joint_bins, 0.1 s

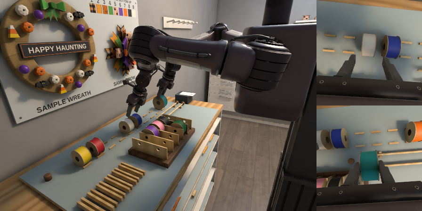R joints 110 38 -116 104 -63 -11 -25, 569 -160 191, 42 0 -91, 0 -100 0, 40. L joints 101 9 -116 75 -59 -6 -23, 636 28 149, 42 0 -91, 0 -100 0, 60. Torso joints 812. Base. Camera 72 709 527, 47 -80 -37, -87 -50 -3

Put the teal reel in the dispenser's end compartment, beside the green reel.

129 129 131 143 122 123 142 71 123 122 126 110 132 133 120 139 128 128 128 128
